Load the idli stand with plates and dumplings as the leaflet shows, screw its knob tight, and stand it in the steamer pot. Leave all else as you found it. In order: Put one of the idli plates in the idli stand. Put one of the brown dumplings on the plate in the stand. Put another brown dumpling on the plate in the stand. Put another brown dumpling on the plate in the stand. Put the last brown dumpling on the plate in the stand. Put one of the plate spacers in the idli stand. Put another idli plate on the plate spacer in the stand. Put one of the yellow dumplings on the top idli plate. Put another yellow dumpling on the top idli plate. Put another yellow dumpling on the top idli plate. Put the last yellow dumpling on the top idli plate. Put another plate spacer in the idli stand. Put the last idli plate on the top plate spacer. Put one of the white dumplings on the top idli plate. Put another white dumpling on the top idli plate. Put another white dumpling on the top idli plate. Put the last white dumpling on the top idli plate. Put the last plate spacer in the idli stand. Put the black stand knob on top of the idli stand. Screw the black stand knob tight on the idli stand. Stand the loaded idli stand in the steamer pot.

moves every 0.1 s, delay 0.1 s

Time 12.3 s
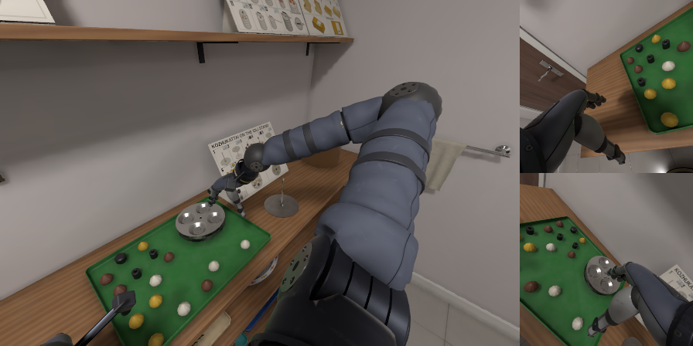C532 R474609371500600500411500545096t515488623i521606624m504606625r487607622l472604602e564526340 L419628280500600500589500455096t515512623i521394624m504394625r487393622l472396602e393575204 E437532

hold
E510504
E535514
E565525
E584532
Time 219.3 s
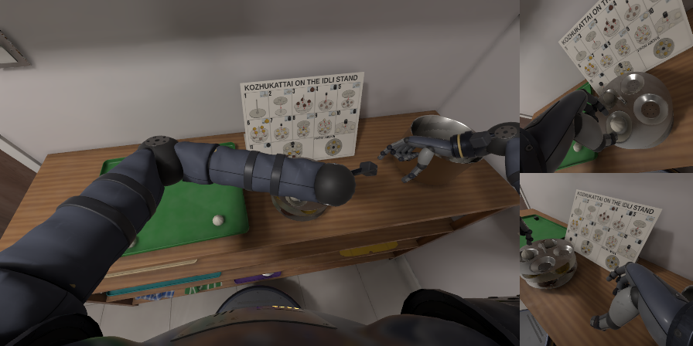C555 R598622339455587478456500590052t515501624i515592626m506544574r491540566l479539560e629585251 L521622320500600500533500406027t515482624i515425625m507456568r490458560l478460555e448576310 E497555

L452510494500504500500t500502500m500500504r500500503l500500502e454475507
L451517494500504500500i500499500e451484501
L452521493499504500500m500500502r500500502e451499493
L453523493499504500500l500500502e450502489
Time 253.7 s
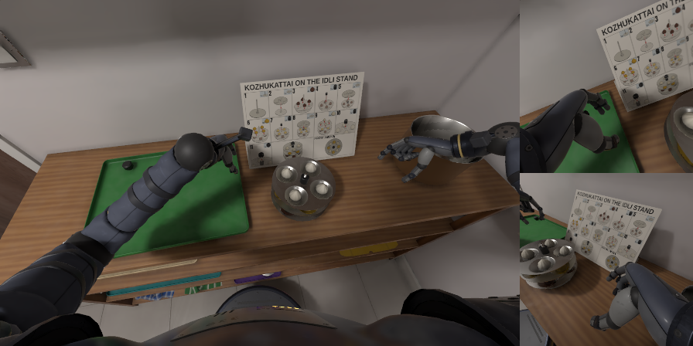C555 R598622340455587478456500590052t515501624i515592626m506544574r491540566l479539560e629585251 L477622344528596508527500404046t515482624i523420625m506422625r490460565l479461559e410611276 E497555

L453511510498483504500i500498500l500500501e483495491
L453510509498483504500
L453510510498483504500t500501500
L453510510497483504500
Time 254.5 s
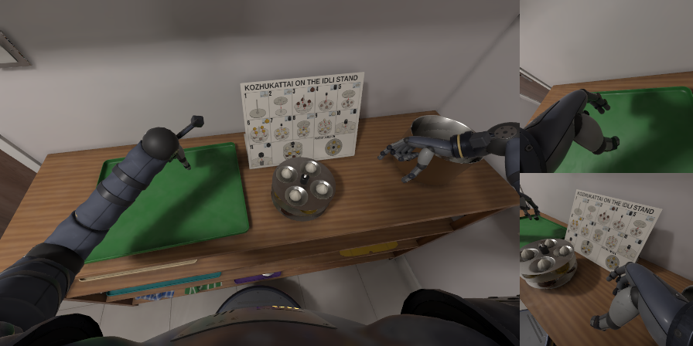C555 R598622339455587478456500590052t515501624i515592626m506544574r491540566l479539560e629585251 L434631353511599510571499430054t515488624i523419625m506418625r490460566l478461560e399608269 E497555

L452510510497483503500e495495501
L452510511497484503500e496494503
L452510511497484503500e497494505
L452510510497484502500e498494507
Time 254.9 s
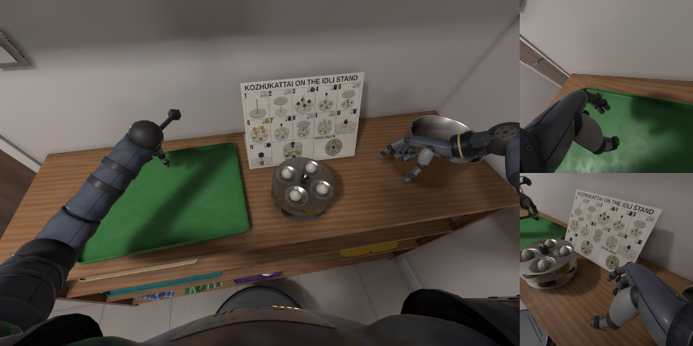C555 R598622340455587478456500590052t515501624i515592626m506544574r491540566l479539560e629585251 L412636357504600507587500450054t515488624i523419625m506418625r490460566l478461560e396606270 E497555

L453510510497485502500e498493508
L454509510497487502500
L456509510497488501500
L462508508498490501500
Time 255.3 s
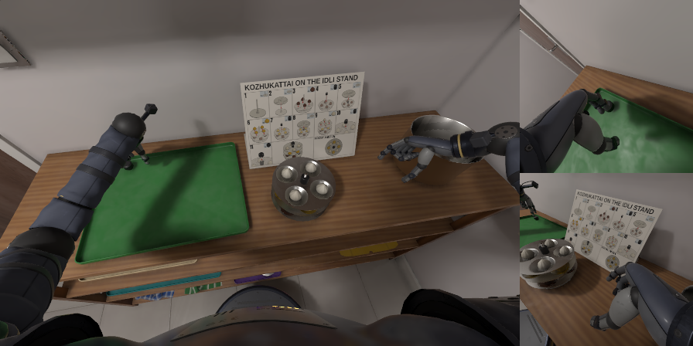C555 R598622339455587478456500590052t515501624i515592626m506544574r491540566l479539560e630585251 L389641362501600502596499472054t515488624i523419625m506418625r490460566l478461560e396602275 E497555

L468507507499492501500
L475505506499494501500
L482504504499496501500
L490502502
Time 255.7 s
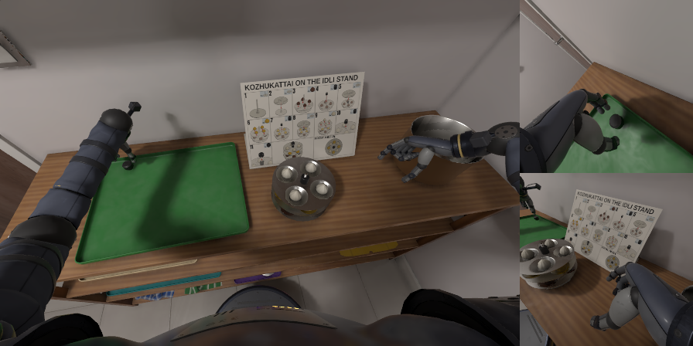C555 R598622339455587478456500590052t515501624i515592626m506544574r491540566l479539560e630585251 L377644365500600500598500482054t515488624i523419625m506418625r490460566l478461560e397599279 E497555

L497501500500499500500
hold
L500499500
hold
hold
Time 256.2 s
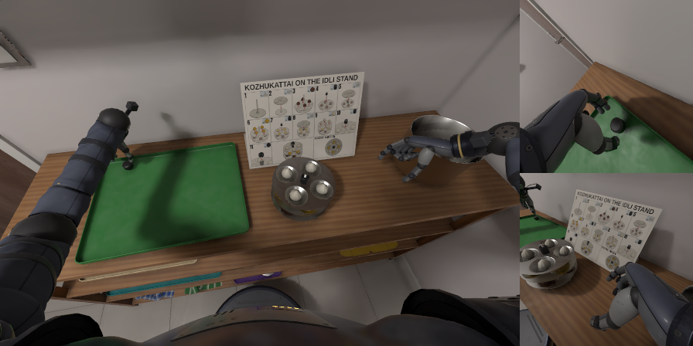C555 R598622339455587478456500590052t515501624i515592626m506544574r491540566l479539560e630585251 L376644365500600500599500483054t515488624i523419625m506418625r490460566l478461560e397599279 E497555

L500508500t500495500i500505500m500505500
L500516500
L500519500t500495500i500505500m500505500
L500517501t500496500i500505500m500505500
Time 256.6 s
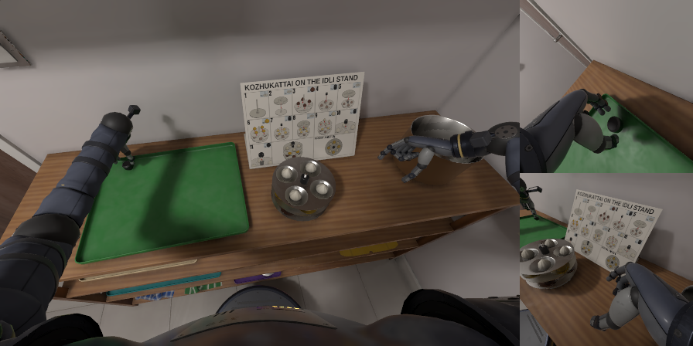C555 R598622340455587478456500590052t515501624i515592626m506544574r491540566l479539560e630585251 L376649365500600500599500483044t515483624i523424625m506423625r490460566l478461560e398600279 E497555

L500513500t500496500i500505500m500505500
L500508500t500496500i500505500m500505500
Lt500496500i500505500m500504500
L500501500t500496500i500505500m500504500
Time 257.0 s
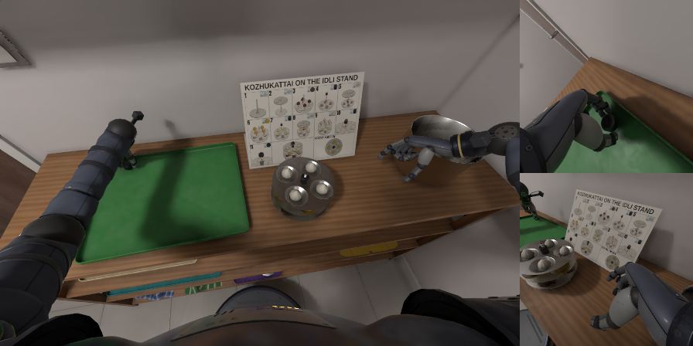C555 R598622339455587478456500590052t515501624i515592626m506544574r491540566l479539560e630585251 L376653365500600500599500483035t515479625i523429625m506429625r490460566l478461560e399601279 E497555

Lt500496500i500505500m500504500
Lt500495500i500506500m500504500
Lt500499500i500501500m501500500
Lt500493498i500503499m500502499r500500499l500500499
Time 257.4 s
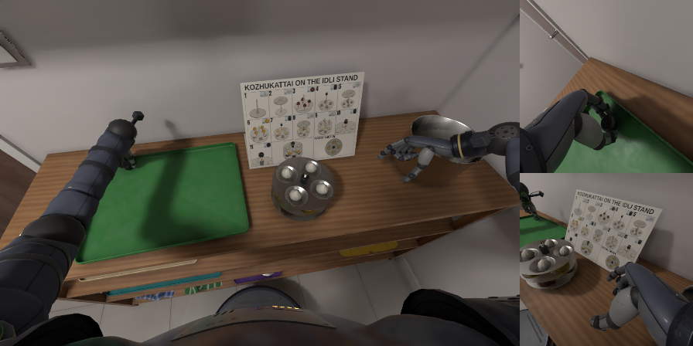C555 R598622339455587478456500590052t515501624i515592626m506544574r491540566l479539560e629585251 L376653365500600500599500483029t515477625i524433626m506432625r490460566l478461560e399601279 E497555

Lt501487497i499505498m500504498r500500497l501500497
Lt501484496i499507498m499506498
L501498500i499508498r500500497l501499497
L506491498m500507498r500500497
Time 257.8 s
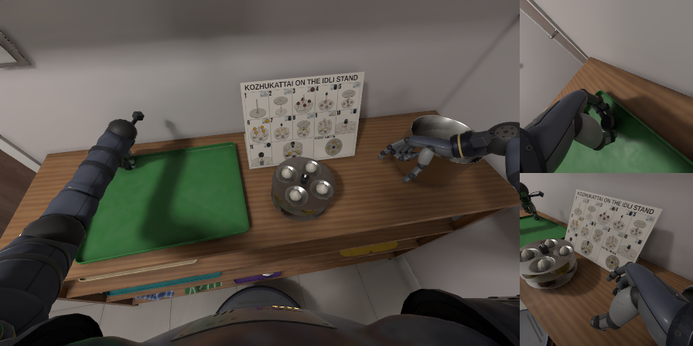C555 R598622339455587478456500590052t515501624i515592626m506544574r491540566l479539560e630585251 L376653365500600500599500483027t515475624i524433626m506432625r490460563l479461557e399601279 E497555

L513485497500501501500t502486497r500500497l500500498
L526483495500504501500r500500497l500500498
L538483492500506500500
L545485490500507499500r500499497l500499498
